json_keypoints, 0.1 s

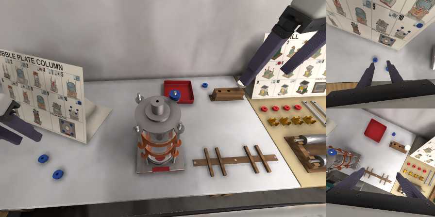R 403 -280 318, 13 4 -99, 26 -96 0, 120. L 365 392 144, 4 0 -100, 10 -99 1, 46. Base. Head -4 51. Camera 146 -5 522, 63 -4 -78, -7 -100 0
{"right": {"points": [387.5, -284.3, 436.8, 384.9, -212.2, 318.2, 421.8, -346.9, 317.7]}, "left": {"points": [360.9, 392.3, 264.3, 368.6, 359.4, 144.5, 361.9, 425.0, 144.2]}, "base": [0.0, 0.0, 0.000], "head": [-0.071, 0.890]}

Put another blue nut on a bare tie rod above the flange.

{"right": {"points": [387.7, -284.4, 436.8, 385.1, -212.5, 318.1, 422.0, -347.1, 317.8]}, "left": {"points": [355.1, 417.5, 212.3, 363.1, 385.5, 92.3, 349.6, 450.1, 92.4]}}
